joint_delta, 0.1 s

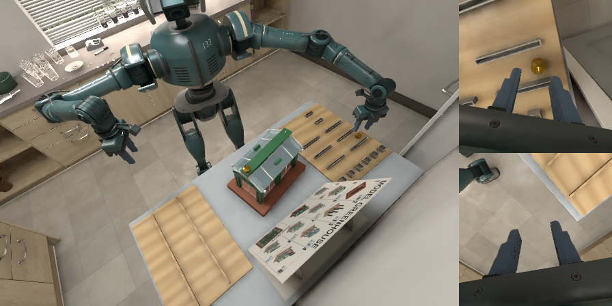R joints 97 74 -78 118 -80 105 -29, 371 -330 1092, 0 0 -100, 96 -27 0, 40. L joints 75 60 -91 44 95 -75 -33, 492 587 874, 0 0 -100, 28 96 0, 38. Torso joints 425. Base. Camera 907 -94 1641, -58 11 -81, 36 93 -13

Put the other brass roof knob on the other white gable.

R500499500500500500500500 L490487503473504506484500 B500500500
